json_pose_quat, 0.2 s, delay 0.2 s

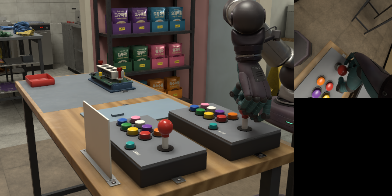R 503 263 90, 8 -49 -87, -13 86 -50, 27, tips 16 17 107, 16 76 108, 7 44 75, -10 40 66, -22 39 59. Camera 1038 922 363, -36 -89 -28, -92 38 -1
{"arm": {"position": [0.503, 0.263, 0.090], "rotation": [0.023, -0.075, 0.963, -0.258], "gripper": 0.027, "thumb": [0.016, 0.017, 0.107], "index": [0.016, 0.076, 0.108], "middle": [0.007, 0.044, 0.075], "ring": [-0.010, 0.040, 0.066], "little": [-0.022, 0.039, 0.059]}}

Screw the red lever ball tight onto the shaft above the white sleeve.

{"arm": {"position": [0.503, 0.268, 0.089], "rotation": [0.154, -0.568, 0.781, -0.209], "thumb": [0.016, 0.018, 0.107], "index": [0.016, 0.075, 0.108], "little": [-0.021, 0.039, 0.059]}}
